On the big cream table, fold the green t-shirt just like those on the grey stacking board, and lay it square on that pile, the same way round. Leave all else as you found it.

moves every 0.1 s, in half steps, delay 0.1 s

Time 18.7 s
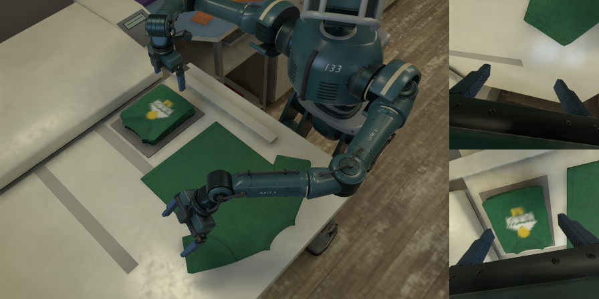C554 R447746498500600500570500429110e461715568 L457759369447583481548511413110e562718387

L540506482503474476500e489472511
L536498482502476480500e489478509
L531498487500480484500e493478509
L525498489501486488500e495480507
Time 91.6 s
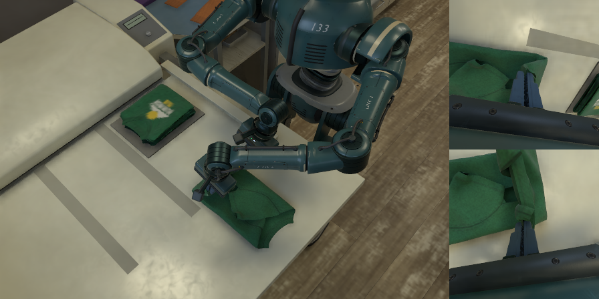C554 R507762426465594500433475570002e474705478 L482763403484597518433476570003e567702386

B500529500
B500526499
B500522499
B500517500
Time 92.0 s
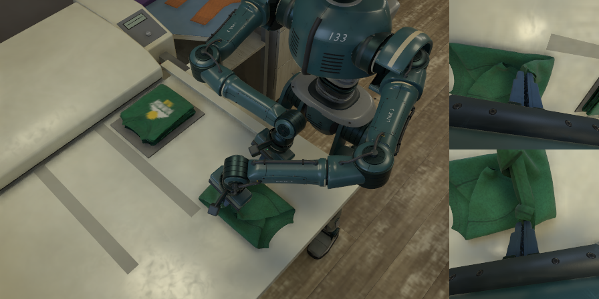C554 R516762417465594500433475570002e482705469 L490763394484597518433476571003e575702377

B500512500
B500508500
hold
hold
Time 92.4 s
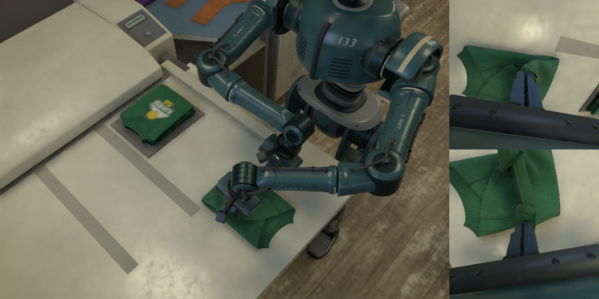C554 R519762414465594500433475570002e485705466 L494763390484597518433476571003e578702375

hold
hold
hold
hold
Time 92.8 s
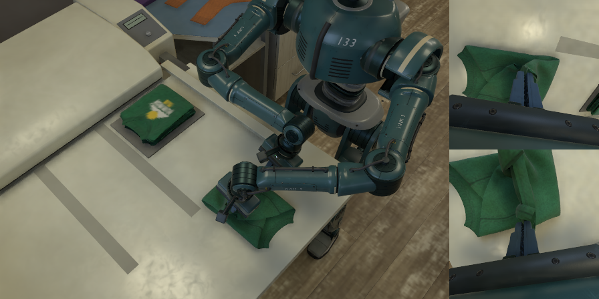C554 R519762414465594500433476570002e484705467 L493763390484597518433476571003e578702375

hold
R504504496 L504504496502500502500
R509508491502500502500e515490486 L509508491
R513510489504500504500e520484482 L513512489502500504500
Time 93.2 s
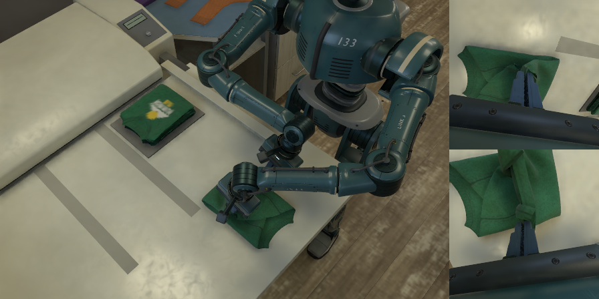C554 R520763413465594500433475570002e486705465 L494764390483597519433475570003e579702374

R515512488505500506500e524490481 L515512488504500504500
R515514486e526498481 L515514486504500504500
R515516486504500504500 L515516486505500506500
R515520486505498506500 L517520486505498506500
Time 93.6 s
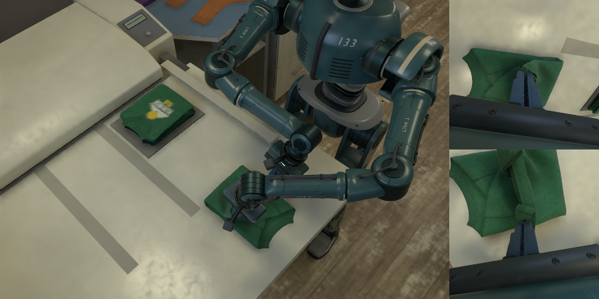C554 R523765410462593503434471570002e492704461 L497767387481596521434471570003e584705372

R517522486505498506500 L517520486505498506500
R515522488504500504500 L517522486505500506500
R513522489504500504500 L513522487505500506500
R513522489505500506500 L513524489504500504500
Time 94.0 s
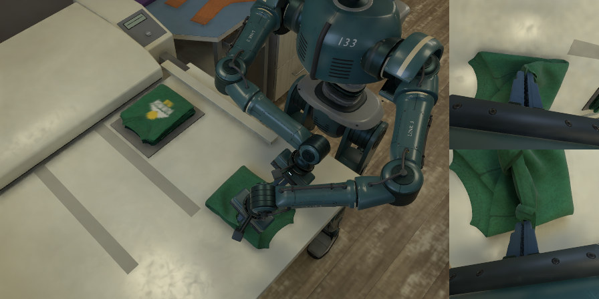C554 R526770408459591506435466568002e499707457 L501772384476594525435466568003e590708371

R513522491505500506500 L513524489504500504500
R511522491504498504500 L511522489505500506500
R509520491502498504500 L509520493504500504500
R508516495502500504500 L508518495504500504500
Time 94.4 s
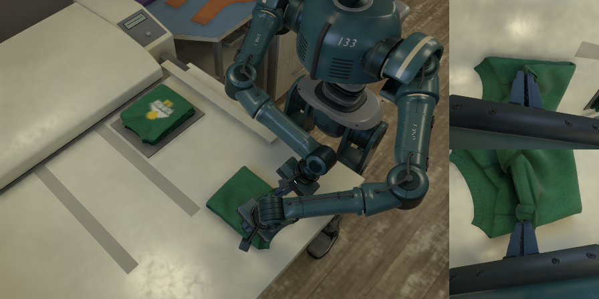C554 R529775405456589509436461567002e505709455 L503777381473592528436461567003e593712371

R506514497 L506514495
R504508498502500502500 L504508496
hold
R500500500
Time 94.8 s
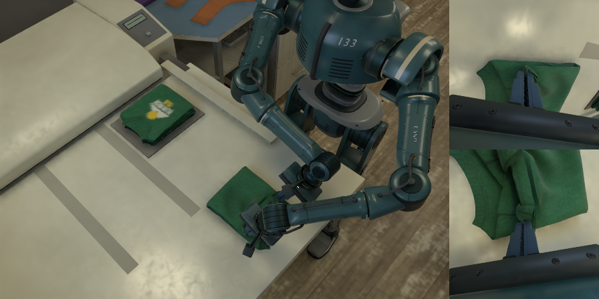C554 R530778404454588511437459566002e508710454 L504779381472591529437460566003e594713371

hold
hold
hold
R502500496498500496500 L500500500498498498500
R505502491493500495500 L500500500496498496500
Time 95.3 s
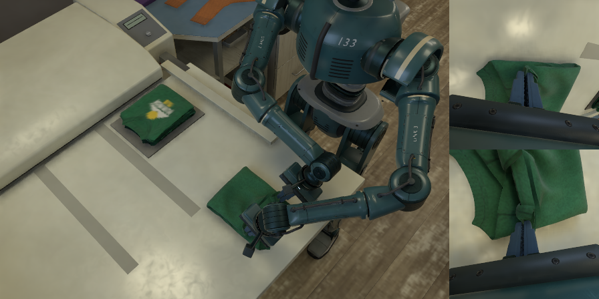C554 R530778404455589510436460566002e508710454 L504779381473592529436460566003e594713371

R505502493493500493500 L500502500493500495500
R506500495493500493511 L502502498493500493510
R504500496493500495500 L502500498493500493500
R502500496493500495515 L504498496493500495513
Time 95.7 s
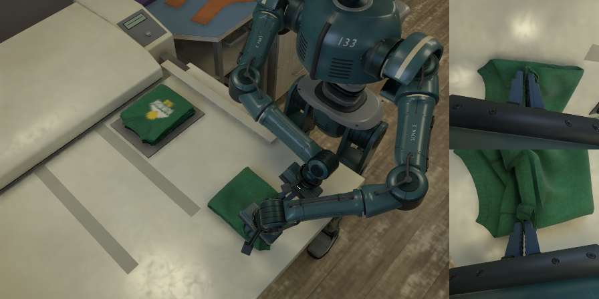C554 R531778403459591505435467568013e505710455 L504780380477594524434467568013e592712371

R504500496491500493500 L508500495493500493500
R508502495491500491500 L509504491491500491500e488482499
R509504491489500489500 L511506487489500489500e490486501
R513506487489500487500 L516506482489500487500e490488501
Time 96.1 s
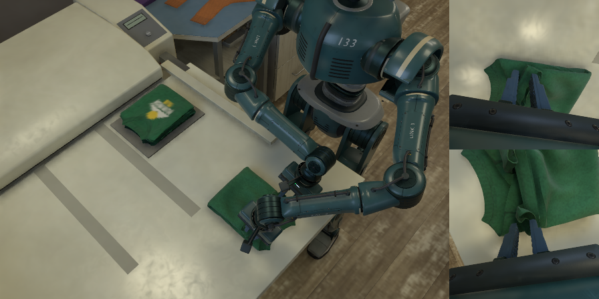C554 R532778401465594498433477570020e502711457 L506780378483597517433476570020e590709371

R516508482487500487500 L522506480489500487500e496492500
R518506482487500487500 L522504478487500487500e498492500
R518504482487500487500 L522504478487500487500e496492500
R518502480487500487500 L522502478487500487500e494486499
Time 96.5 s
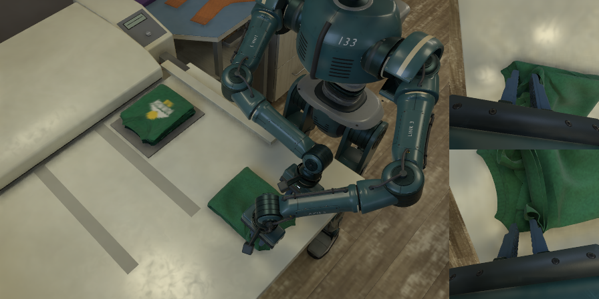C554 R536780397475596489431490572020e500712458 L511781373493599507431490571020e589707371

R518500480489500489500 L522502478489500489500e498488498
R518500482491500491500 L520498480491500491500
R518496482 L520494480493500495500
R514490484498500498500 L516490484
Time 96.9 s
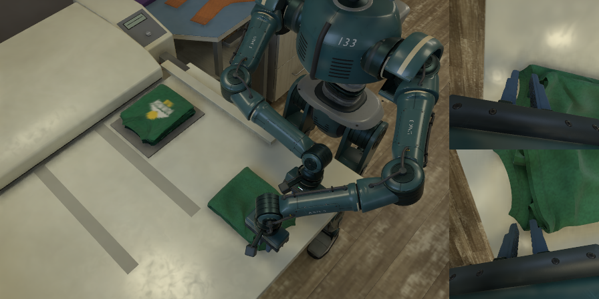C554 R540779393481597483431500572020e501713458 L516781369499600500430499572020e589705370

R511474489 L511476489
R503460494 L504460496
R496450502 L496450504
R493452507 L493450509
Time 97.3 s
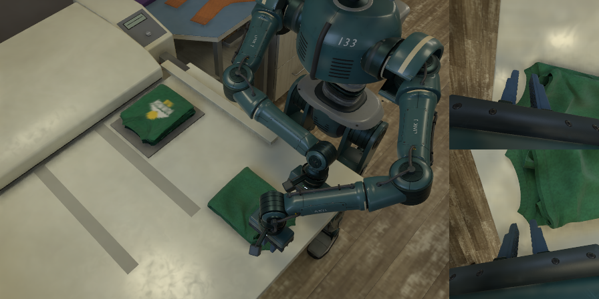C554 R541771392482597482431500572020e501710457 L517773367499600500430500572020e592701369

R494470505 L496470504
hold
L500500500
hold
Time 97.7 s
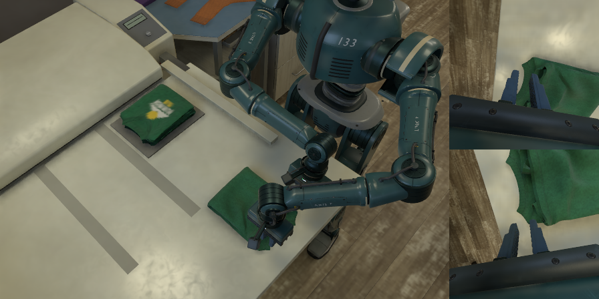C554 R541767393481597482431500572020e499708457 L516769368499600500430500572020e592700369

hold
hold
R500500500 B500498500
B500495500
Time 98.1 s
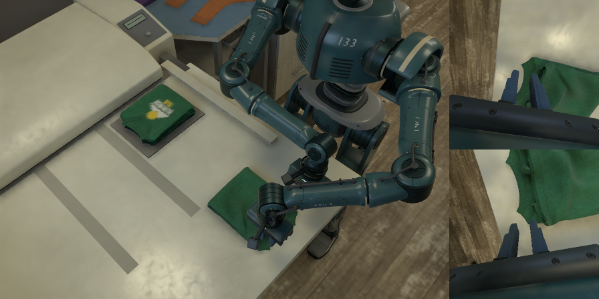C554 R540767393481597482431500572020e499708458 L516769368499600500430500572020e591700369

B500490500
B500485500
B500480500
B500476500
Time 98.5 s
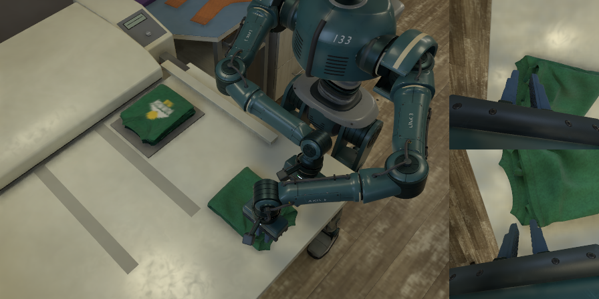C554 R536767397481597482431500572020e495708462 L512769373499600500430500572020e587700374

B500473501
B500470501
B500467501
B500465500
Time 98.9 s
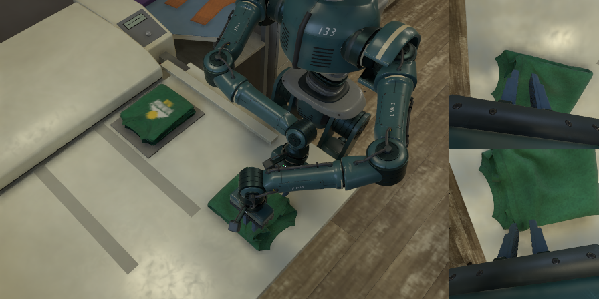C554 R527767407481597482431500572020e486708471 L503769382499600500430500572020e578700383

B500464500
B500464500
B500465501
B500466501
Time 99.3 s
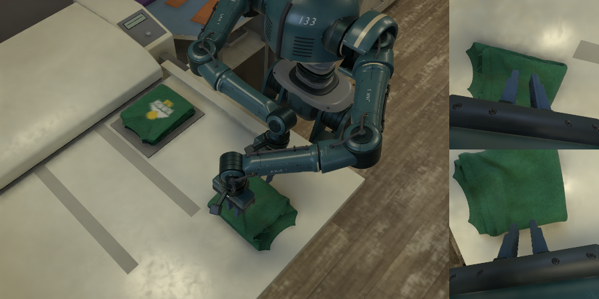C554 R516767418481597482431500572020e475708483 L492769394499600500430500572020e567700395

B500468501
B500471500
B500475500
B500479500
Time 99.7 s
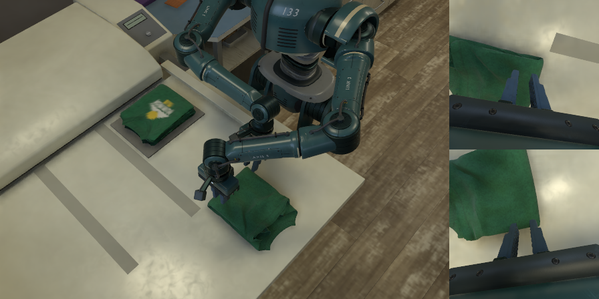C554 R507767428482597482430500572020e466708492 L483769403499600500430500571020e558700404

B500483500
B500487500
B500492500
hold
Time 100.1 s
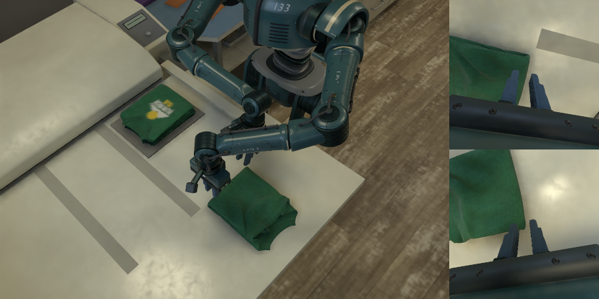C554 R503767432482597482430500572020e461708496 L478769407499600500430500571020e554700409

hold
hold
hold
hold
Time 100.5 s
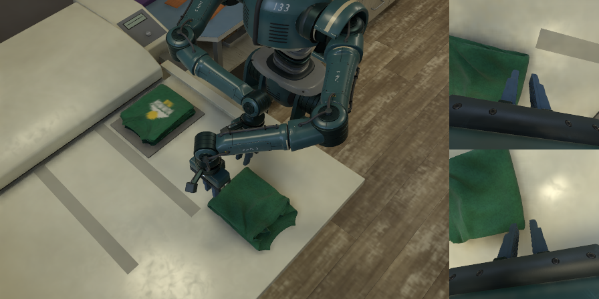C554 R503767432481597482430500572020e461708496 L479769407499600500430500571020e554700409

R502508498498500498515 L500508500498500498515
R502516496498500498518 L500516498498500496518
R502522496498500496500 L500522498498500496500
R504524496496500496500 L500524498496502496500
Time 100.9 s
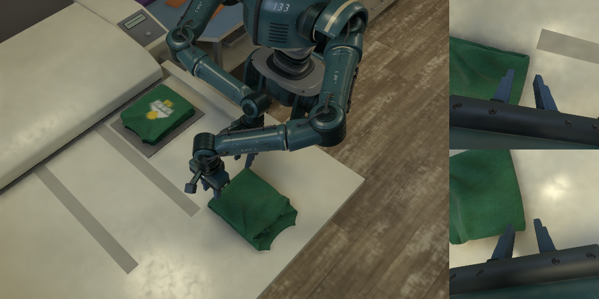C554 R503770431483597481430502572038e461709497 L479772407501600498430502571038e552701409

R503526494496500496500 L500526498495502494500
R503526494495500494500 L500526498495500494500
R503528494495502494500 L500526498496500496500
R504526496496502496500 L500524498496500496500
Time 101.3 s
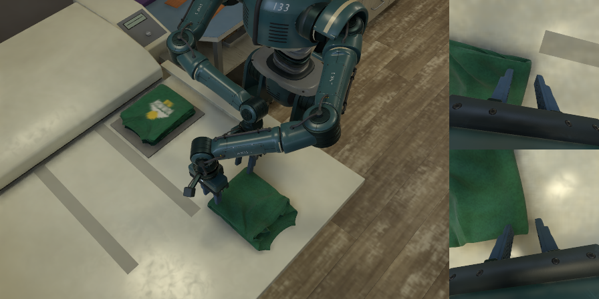C554 R504776430486596477431507572038e461713498 L478778407505600495431507572038e550704410

R506520495496500496500 L502522498496500496500
R504516496496500496500 L502518500498500496500
R500510498 L500510500
hold
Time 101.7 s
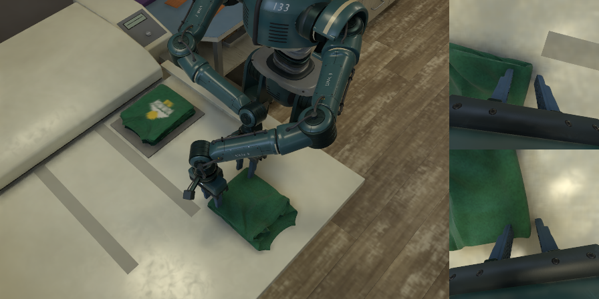C554 R504780429488596475432511572038e461715498 L479782406507599493431510572038e548705411

hold
hold
R500502500 L500502500
R500504500 L500504500
R500506500 L500506500
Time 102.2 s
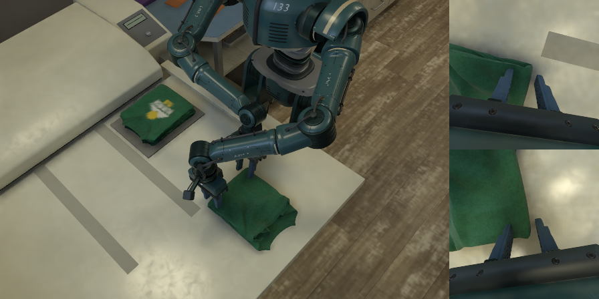C554 R504780429488596475432511572038e461716498 L479782406507599493431510572038e548705411

R502506500 L500506500
R502506500 L500506500
R500504500 L500506500
R500504500 L500506500
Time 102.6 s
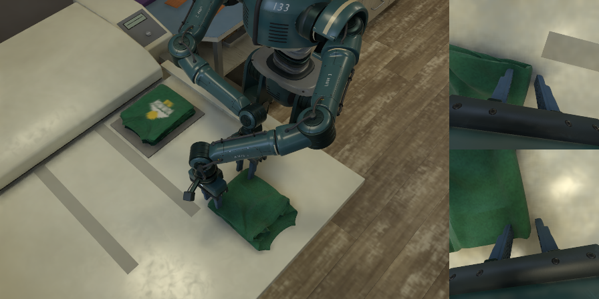C554 R504782429488596475431511572038e462716498 L479783406507599493431510572038e548706411

R500506500 L500506500
R500506500 L500506500
R500506500 L500506500
R498506500 L500506500
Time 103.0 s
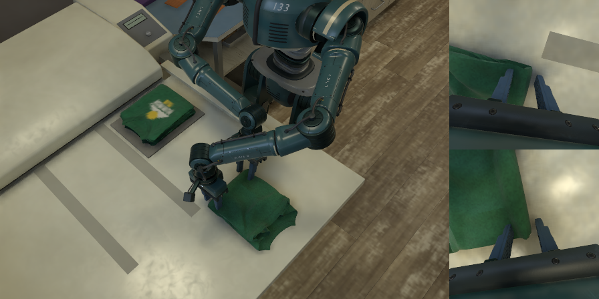C554 R505783429488596475431511572038e462717498 L479784406507599493431510572038e547707412

R498506500
R500506500 L500504500
hold
L500504500
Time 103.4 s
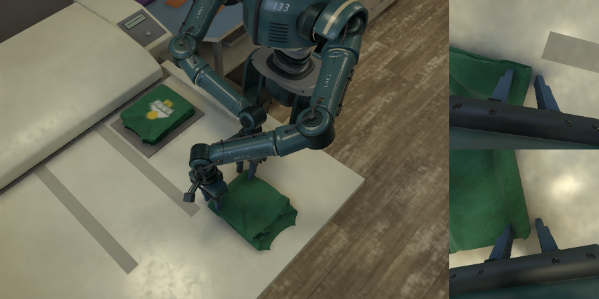C554 R505783429488596474432511572038e462717499 L479785406507599493431510572038e547707412

hold
R498504500
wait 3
L500504500
R500506500
L500506500
R500506498502500500495 L502506498500500500495
R502506496 L504504496
R504504496500500502492 L505504493500500500490
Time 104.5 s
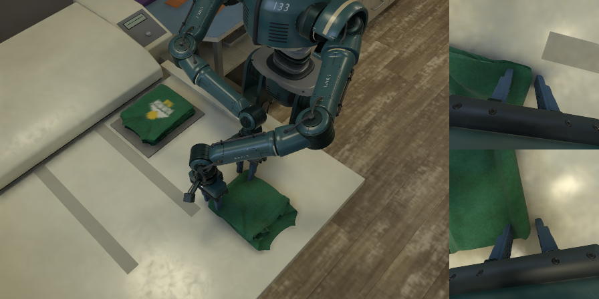C554 R505783429489596474432511572034e462717498 L479785406507599492431511572034e547707412

R504506496 L506504495
R504506496502500500494 L504506496502500500494
R504506496 L505506493
R502506496502500500494 L506506495500500500494
